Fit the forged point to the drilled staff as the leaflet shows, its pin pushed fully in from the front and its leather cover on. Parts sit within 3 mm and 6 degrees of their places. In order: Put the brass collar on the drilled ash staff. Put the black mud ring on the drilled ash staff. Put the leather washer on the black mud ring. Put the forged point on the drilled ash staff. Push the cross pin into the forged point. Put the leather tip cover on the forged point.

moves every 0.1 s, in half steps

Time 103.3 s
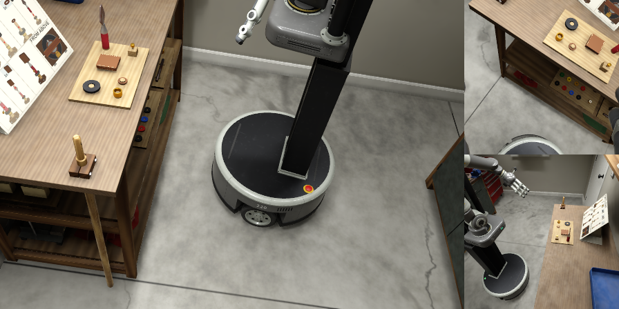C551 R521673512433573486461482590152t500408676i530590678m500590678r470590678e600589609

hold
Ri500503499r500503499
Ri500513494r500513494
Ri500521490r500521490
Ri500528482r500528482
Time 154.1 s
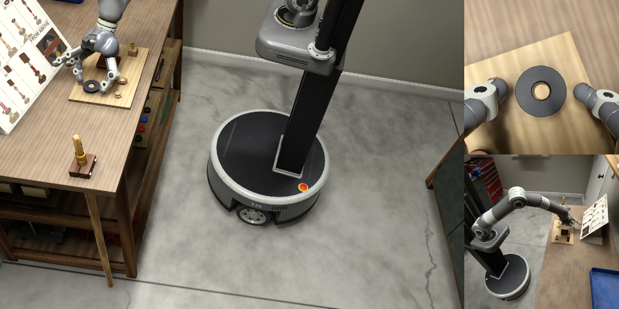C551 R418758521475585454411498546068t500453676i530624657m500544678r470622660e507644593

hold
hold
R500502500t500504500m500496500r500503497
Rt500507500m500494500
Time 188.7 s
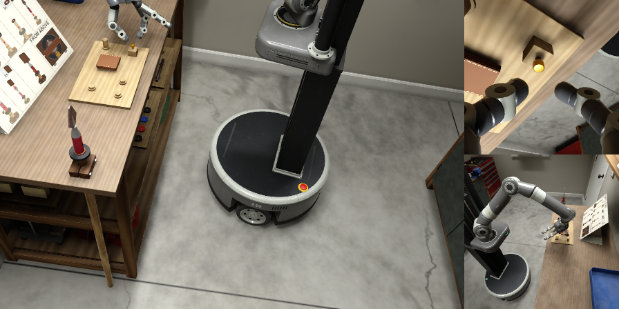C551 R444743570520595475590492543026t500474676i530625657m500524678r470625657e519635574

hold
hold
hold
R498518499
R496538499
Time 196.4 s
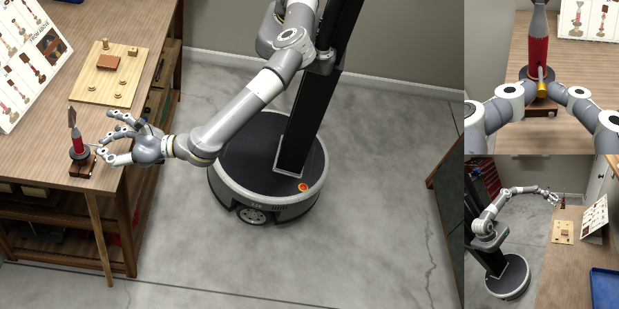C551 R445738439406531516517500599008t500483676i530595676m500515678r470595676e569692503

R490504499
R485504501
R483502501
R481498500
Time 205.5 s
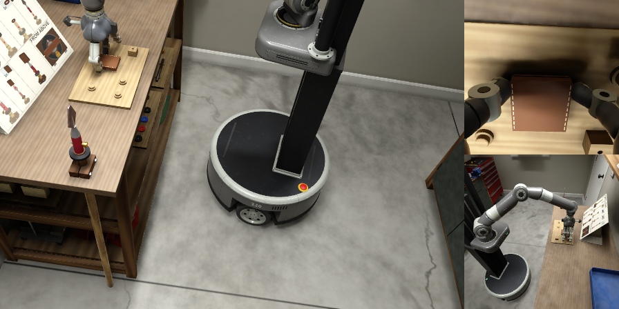C551 R420757551501600502508498600059t500457676i530612667m500540678r470608670e510651564

Ri500493504r500499500
hold
R500496500i500495503
R500482500499500502500i500493504r500495503
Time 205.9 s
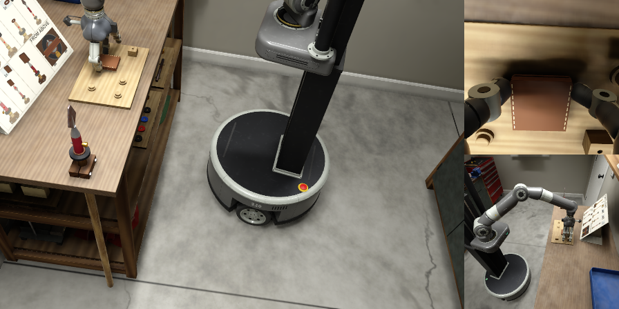C551 R420756551501600502508498600059t500457676i530606671m500540678r470608670e510651565

R497468501501500504500i500493504r500492504
R480464502501500517500
R462470500501498530500
R452474492503500535500i500498501r500495502
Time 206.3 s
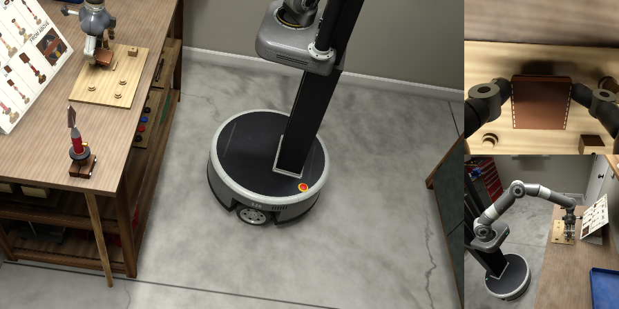C551 R414749551486599502508499600059t500457676i530599675m500540678r470599674e514645564

R446476484502500537500i500498501r500495502
R449474470502500539500
R458468463503500541500
R467458453503500541500
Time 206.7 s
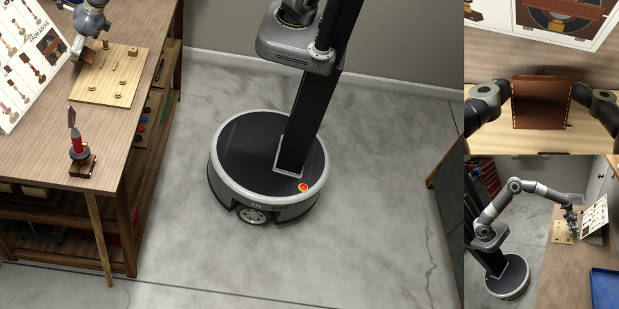C551 R404744546462592504508499600059t500457676i530598675m500540678r470595676e520642559

R476454446503500541500
R484452442504502539500
R489450437504502539500
R495446433503500541500
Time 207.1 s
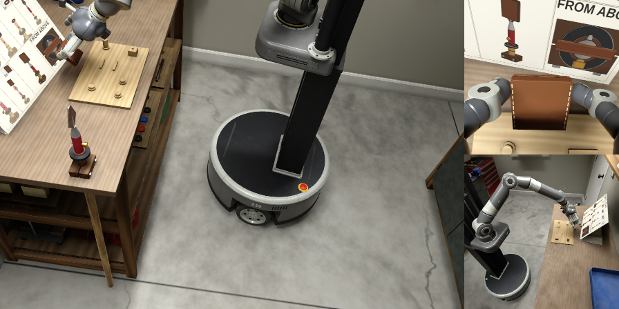C551 R399732532434575507509499600059t500457676i530598675m500540678r470595676e531640547

R501446429503500541500
R507444424504500539500
R510442419504500539500
R515438417503502541500
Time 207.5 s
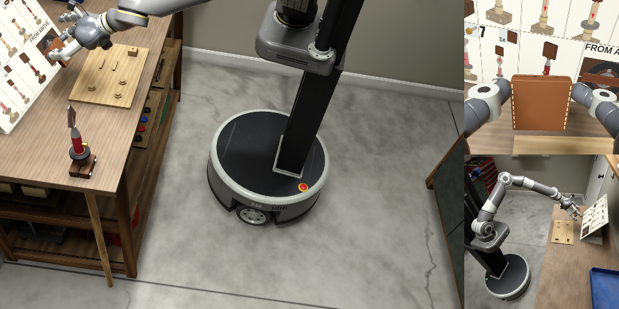C551 R399721518418556508509499600059t500457676i530598675m500540678r470595676e547647528

R519436412504502539500
R525438407504500537500
R528442406503502535500
R532444405504502533500
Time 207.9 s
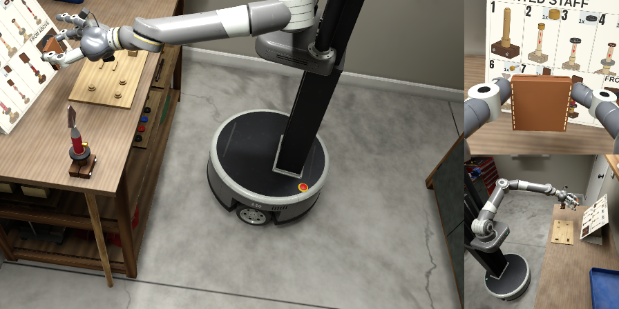C551 R404707498406533510510500599059t500457676i530598675m500540678r470595676e564666511

R534446404502500530500
R536450405503500528500
R538454405502500524500
R543462405502500520500
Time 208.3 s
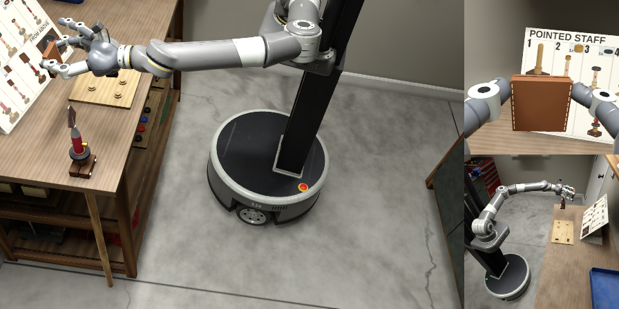C551 R412694475401513510510500599059t500457676i530598675m500540678r470595676e572685504

R545466403502500518500
R547470404501500515500
R547476404500500513500
R550482409501500509500
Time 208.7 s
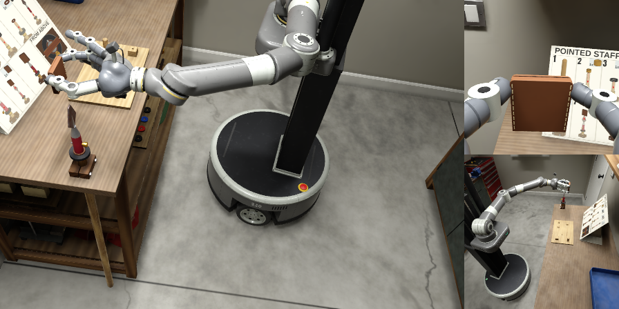C551 R423688454401503511511500599059t500457676i530598675m500540678r470595676e573695502

R548490415502500507500
R538496432
R525500458
R510498482
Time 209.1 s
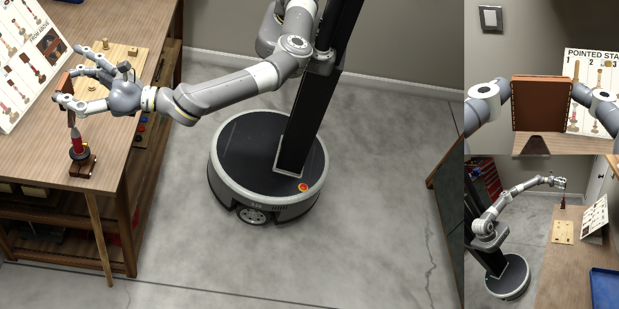C551 R430687441401501511511500599059t500457676i530598675m500540678r470595676e568697503

R504498495
hold
hold
R500504500498500499500
R500510500
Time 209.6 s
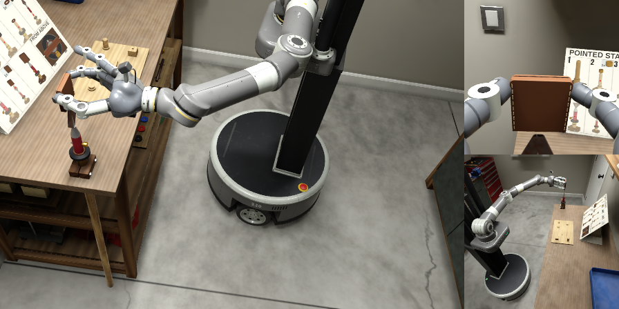C551 R430687440401501511511500599059t500457676i530598675m500540678r470595676e568698503

R499518502498500499500
R501522503
R502532501
R500544500
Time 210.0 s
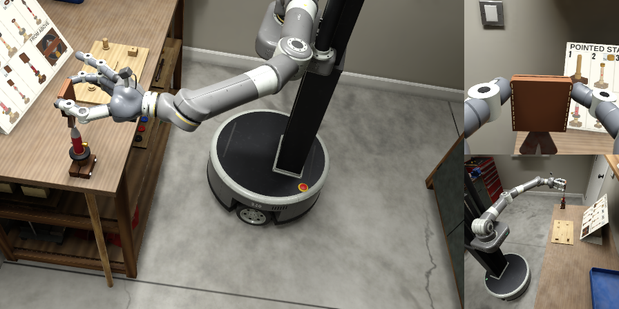C551 R430693441401501511511501599059t500457676i530598675m500540678r470595676e569700503

R500556500
R500560500
R500550500
R500532500
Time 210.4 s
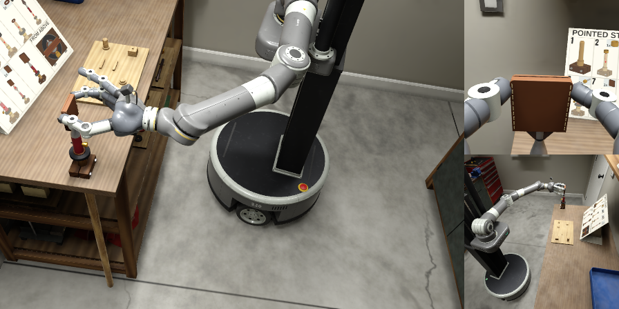C551 R430704440401501511511501599059t500457676i530598675m500540678r470595676e569707503

R501512503
R501502503
hold
R500502500
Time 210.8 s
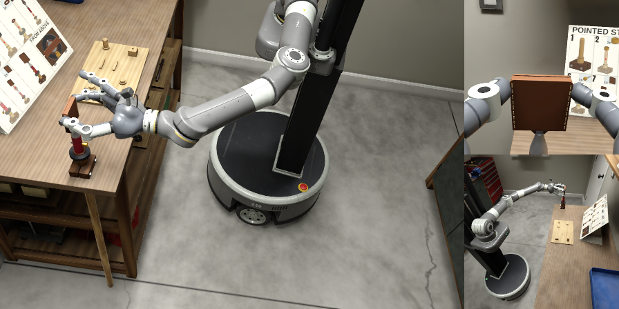C551 R430706441401501511511501599059t500457676i530598675m500540678r470595676e569708503

Rt500505499i500499500m500493499
Rt500502500i500499500m500498500
Rt500499500i500501500m500501500
Rt500498500i500501500m500502500
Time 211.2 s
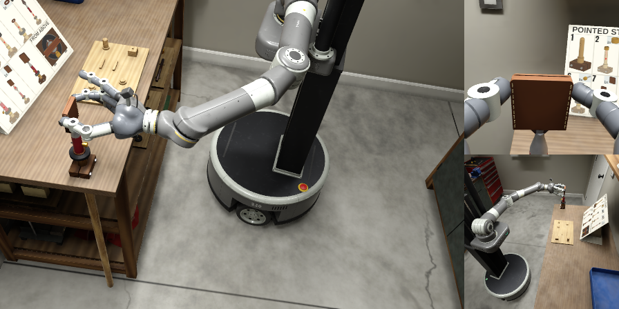C551 R430706441401501511511501599062t500456676i530598675m500541678r470595676e569708503

Rt500496500m500503500
Rt500495500m500504500
Rt500493500i500513492m500506500r500514493
Rt500495500i500515491r500517491
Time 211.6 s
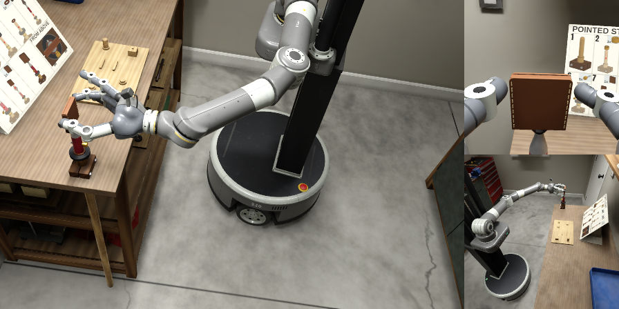C551 R430707441401501511511501599069t500452676i530600675m500545678r470597675e569708503

Ri500516490r500521488
Ri500514490r500516489
R503498499i500512491r500513490
R517498499i500509492
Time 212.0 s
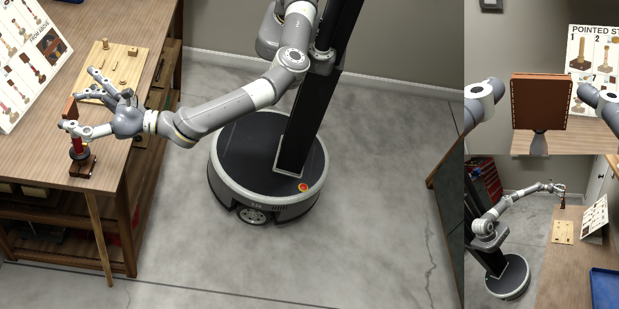C551 R430707440401501511511501599075t500449676i530619662m500548678r470619662e569708503

R535492495i500505495
R554476482499500491500i500503497r500505496
R568460468498500480500i500503497
R565444457497502472500i500503497r500502498
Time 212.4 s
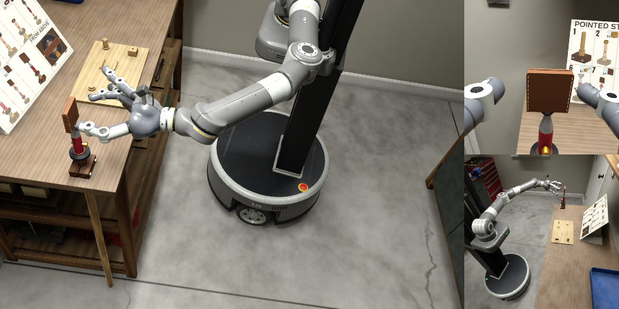C551 R441702436401508510510501599075t500449676i530620661m500548678r470624658e577702502

R555438449498502470500i500503497
R534450461498500476500i500503497
R523468476497500484500i500503497
R513484487499500491500i500503497
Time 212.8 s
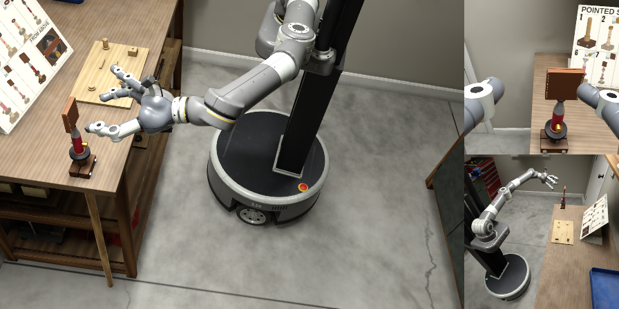C551 R451692427404526510511501599075t500449676i530617663m500548678r470624657e568688504

Ri500503497
hold
Ri500505496
Ri500506495
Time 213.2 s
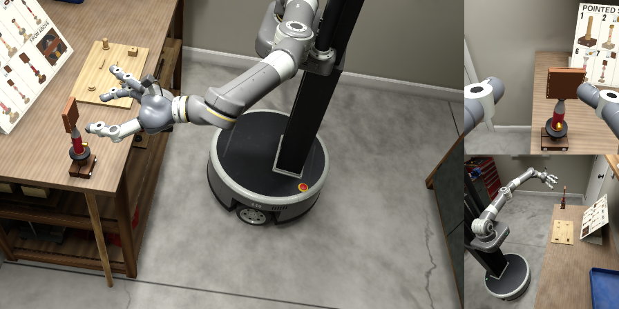C551 R451692427404526510511501599075t500449676i530617664m500548678r470624657e567687504

hold
Ri500505496
Ri500505496
Ri500505496
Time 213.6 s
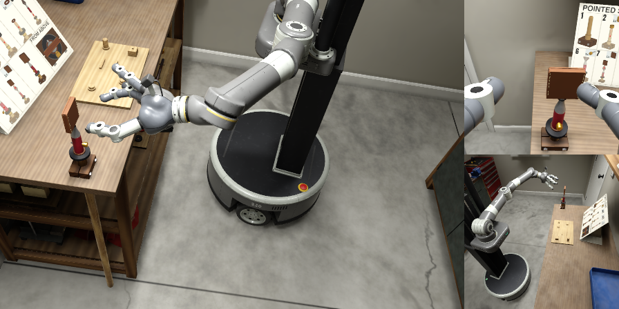C551 R451692427404526510511501599075t500449676i530622660m500548678r470624657e567687504

Ri500504497
hold
hold
hold
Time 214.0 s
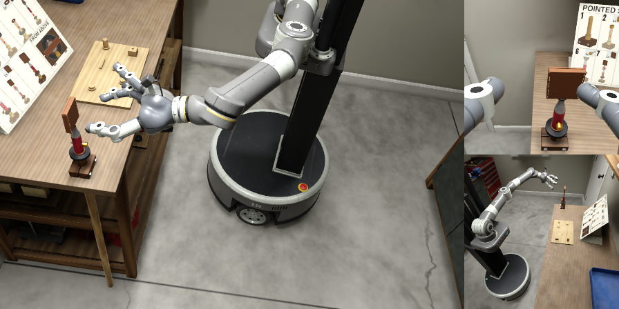C551 R451692427404526510511501599075t500449676i530624658m500548678r470624657e567687504

hold
hold
hold
hold
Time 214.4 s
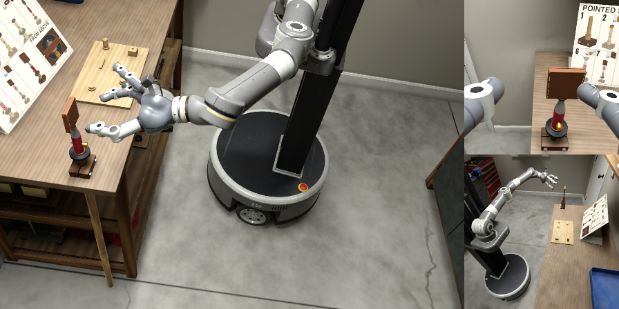C551 R451692427404526510511501599075t500449676i530624658m500548678r470624657e567687504

done
